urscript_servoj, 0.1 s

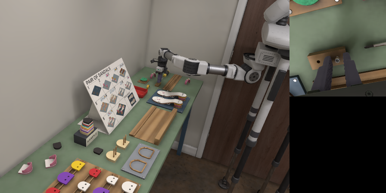R joints -29 92 96 81 -92 -84 -51, 826 -111 31, 1 1 -100, 0 -100 -1, 20. Torso joints 603. Base. Camera 373 1486 761, 29 -83 -47, -92 -38 11
servoj([-0.5085, 1.5996, 1.6805, 1.4058, -1.6052, -1.4685, -0.8959])
rq_move(208)
set_torso([0.603])
set_base([0.000, 0.000, 0.0000])

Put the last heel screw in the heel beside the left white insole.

servoj([-0.5056, 1.5998, 1.6810, 1.4025, -1.6057, -1.4715, -0.8951])
rq_move(230)
